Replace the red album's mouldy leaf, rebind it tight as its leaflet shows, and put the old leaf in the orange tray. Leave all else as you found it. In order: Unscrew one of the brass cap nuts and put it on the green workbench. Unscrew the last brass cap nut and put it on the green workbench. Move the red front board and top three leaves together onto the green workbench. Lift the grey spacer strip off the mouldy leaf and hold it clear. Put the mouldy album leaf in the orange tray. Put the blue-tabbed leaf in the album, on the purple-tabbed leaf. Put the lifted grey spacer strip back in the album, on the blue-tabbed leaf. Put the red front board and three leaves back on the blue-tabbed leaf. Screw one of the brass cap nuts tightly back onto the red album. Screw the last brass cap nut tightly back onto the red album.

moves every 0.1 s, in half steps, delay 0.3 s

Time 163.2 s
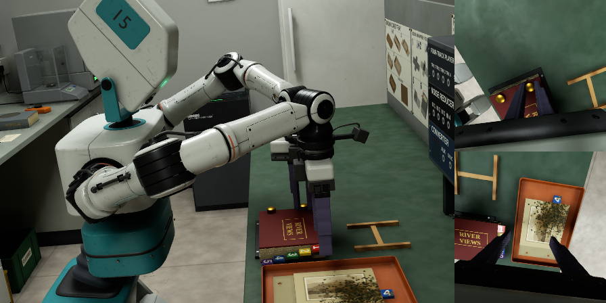C517 R532629508500600500495500400096e466572473 L531642580500600500591500459021e497565646

L502500500500620500500
L500500500500618500500e505514505
L500500500500618500500
L500500500500620500500
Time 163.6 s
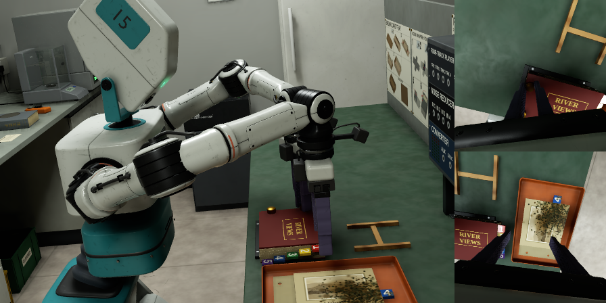C517 R532629508500600500495500400096e466572473 L531642580500600500524500403021e500570648

L500500500500620500500
L500500500500620502500
L500500498500618502500
L500500498500618500500
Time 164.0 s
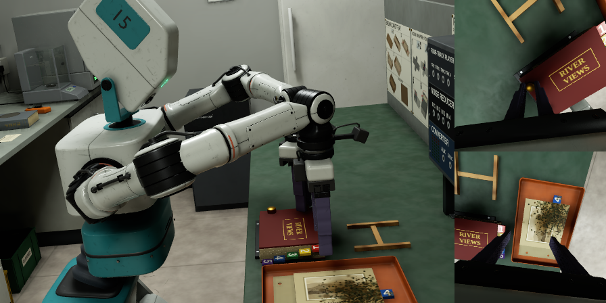C517 R532629508500600500495500400096e466572473 L531642580500600500439501420021e501574649

L498500498498620500500e504510503
L498500500500620500500
L498500500500620500500
L498500500500620502500
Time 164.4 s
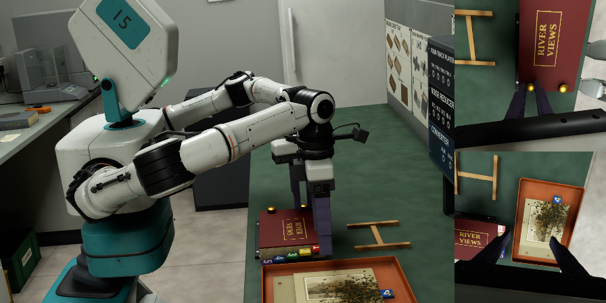C517 R532629508500600500495500400096e466572473 L531642580500600500400500498021e502578649

L498500500500618502500
L498500500500618500500
L500500500500620500500
L498500500500620500500
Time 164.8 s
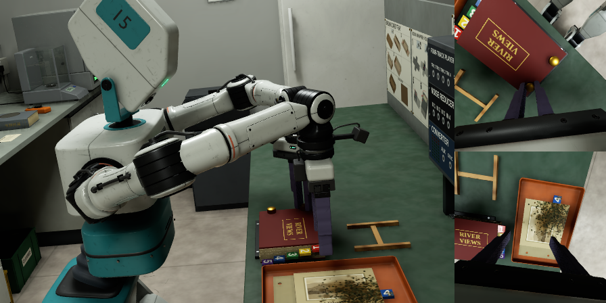C517 R532629508500600500495500400096e466572473 L531642580500600500436500577021e503581650

L500500500500618500500
L500500500500618500500e500502500
L500500500500612500510
L500500500500570500500
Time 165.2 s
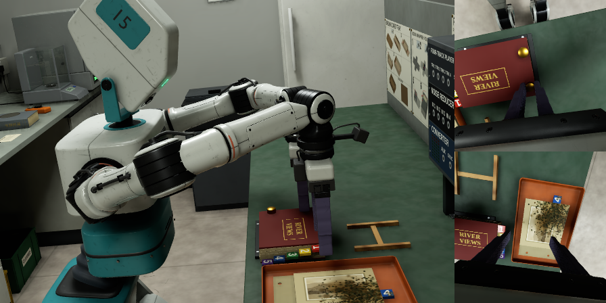C517 R532630508500600500495500400096e466572473 L531642580500600500531500595021e504584650

L500500500500524500500
hold
hold
hold
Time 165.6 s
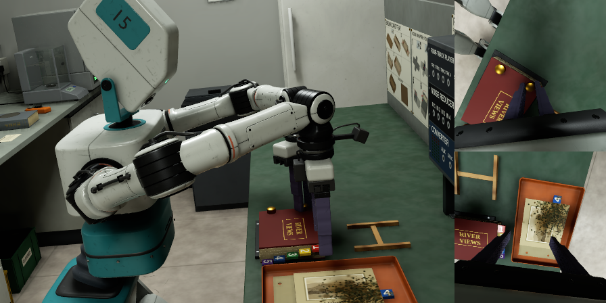C517 R532629508500600500495500400096e466572473 L531642580500600500581500558031e504585650

L500500500500450500500
L500500500500400500500
L500500500500382500500
L500500500500382500500
L500500500500382500500
